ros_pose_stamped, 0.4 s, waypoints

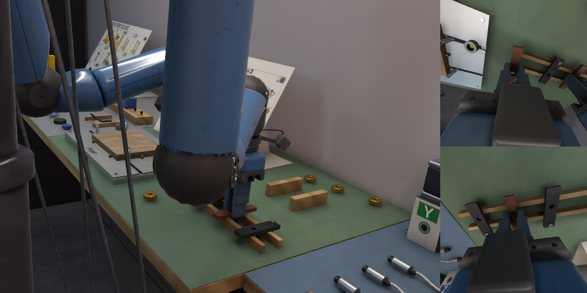R 336 -130 33, 0 1 -100, 41 91 1, 18. L 414 42 76, 0 -1 -100, -28 -96 1, 18. Base. Camera -399 -515 429, 82 48 -31, 53 -85 8
right_pose: {position: {x: 0.3360, y: -0.1296, z: 0.0331}, orientation: {x: -0.212, y: -0.977, z: -0.003, w: 0.002}}
right_gripper: {position: 0.0175}
left_pose: {position: {x: 0.4136, y: 0.0421, z: 0.0760}, orientation: {x: 0.990, y: -0.139, z: 0.002, w: 0.004}}
left_gripper: {position: 0.0175}
base: {forward: 0.0000, left: 0.0000, turn_left: 0.000}

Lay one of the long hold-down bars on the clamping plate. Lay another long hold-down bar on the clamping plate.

right_pose: {position: {x: 0.3573, y: -0.0852, z: 0.0778}, orientation: {x: -0.322, y: -0.947, z: -0.001, w: 0.000}}
right_gripper: {position: 0.0000}
left_pose: {position: {x: 0.4596, y: 0.1403, z: 0.0825}, orientation: {x: 0.998, y: 0.068, z: 0.001, w: -0.001}}
left_gripper: {position: 0.0000}
base: {forward: 0.0001, left: 0.0000, turn_left: 0.000}
